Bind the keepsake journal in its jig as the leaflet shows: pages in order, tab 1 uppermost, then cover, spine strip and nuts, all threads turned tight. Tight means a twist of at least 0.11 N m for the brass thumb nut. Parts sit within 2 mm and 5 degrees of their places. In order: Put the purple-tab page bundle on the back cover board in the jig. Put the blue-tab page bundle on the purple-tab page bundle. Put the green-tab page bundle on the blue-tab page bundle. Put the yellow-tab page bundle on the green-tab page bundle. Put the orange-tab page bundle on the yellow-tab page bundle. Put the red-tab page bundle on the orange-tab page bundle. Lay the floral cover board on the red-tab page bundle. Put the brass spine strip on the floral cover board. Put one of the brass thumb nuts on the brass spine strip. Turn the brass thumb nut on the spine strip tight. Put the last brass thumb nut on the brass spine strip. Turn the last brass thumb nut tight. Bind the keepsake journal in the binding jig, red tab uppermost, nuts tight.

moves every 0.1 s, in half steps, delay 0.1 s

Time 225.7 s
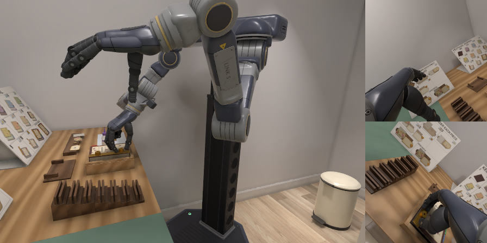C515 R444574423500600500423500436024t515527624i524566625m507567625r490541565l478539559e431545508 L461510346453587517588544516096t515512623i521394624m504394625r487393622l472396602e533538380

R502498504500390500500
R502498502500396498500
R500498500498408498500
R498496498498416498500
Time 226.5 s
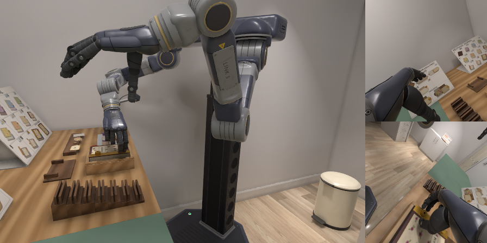C515 R444574424499600501546501411024t515527624i524566625m507567625r490540566l479539560e414517520 L461510347454587517588544516096t515512623i521394624m504394625r487393622l472396602e533538380

R502498500500396500500e495496412
R504498500500390500500
R504498500500390500500e503478388
R504500500500390500500
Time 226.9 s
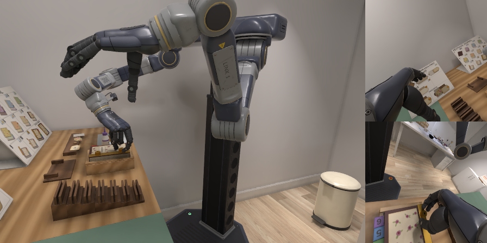C515 R444574423500600500597500475024t515527624i524566625m507567625r490540566l479539560e413516502 L461510347454587517588544516096t515512623i521394624m504394625r487393622l472396602e533537380

R502500500500390502500e519470390
R502500502500390502500
R502498502500400502500e529474412
R502498502500440502500
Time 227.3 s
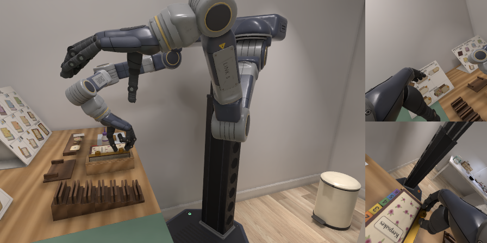C515 R444574423501600500584500555024t515527624i524566625m507567625r490540566l479539560e416511479 L461510346454587517588544516096t515512623i521394624m504394625r487393622l472396602e533537380

R500500502
hold
hold
R500500502500500500500
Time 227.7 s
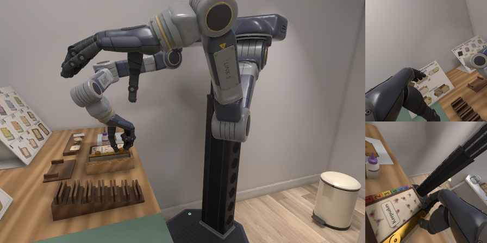C515 R444574423500600500566500575024t515527624i524566625m507567625r490540566l479539560e418508473 L461510347453587517588544516096t515512623i521394624m504394625r487393622l472396602e533537380

Rt500501500m500499500
Rt500505500i500495500m500495500
hold
Rt500504500i500495500m500495500
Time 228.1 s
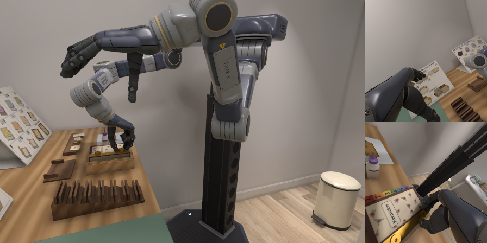C515 R444574423500600500566500575023t515528624i524566625m507566625r490540566l479539560e418508473 L461510346454587517588544516096t515512623i521394624m504394625r487393622l472396602e533537380

Ri500495500m500495500
Rt500499500i500495500m500495500
Ri500495500m500495500
Ri500500499
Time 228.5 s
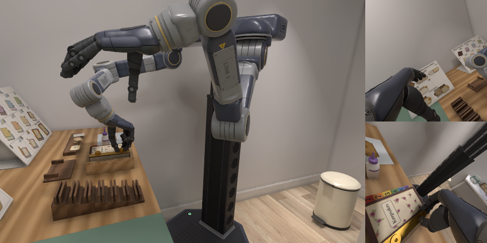C515 R444574423500600500566500575013t515531625i524559626m507559626r490540566l479539560e418508473 L461510346454587517588544516096t515512623i521394624m504394625r487393622l472396602e533537380

Rt500508498i499497498m499497498r500500499l500500499
Rt501515496i498494498m499495497r500500497l500500497
Rl501500497
R502498502500528500500t501511497r500500497
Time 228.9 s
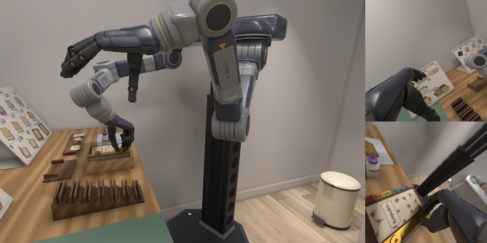C515 R444574423500600500566500575010t515533624i523558625m506557625r490540564l479539558e418508473 L461510346454587517588544516096t515512623i521394624m504394625r487393622l472396602e533537380

R502498502500574500500r500500497l501501498e479514552
R500500504500602500500t501511497l501500498
R500498504500608500500t502512496i499493497m500494497r500500497l500500498
R498498504498610498500t502514496m500493497l500500498e483528606
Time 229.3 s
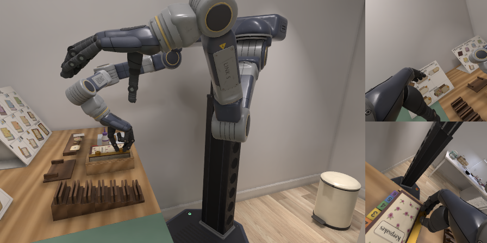C515 R444574423500600500593500537010t514533624i523558625m506557625r490540561l479540555e415512484 L461510346453587517588544516096t515512623i521394624m504394625r487393622l472396602e533537380

R498498504498610498500t503516495i499492497m500492496r500501497l500500498
R498498504500610500500r500501497l500501498e499518606
R500498502500610500500l500501498e503506598
R500498504498604500500r500501498
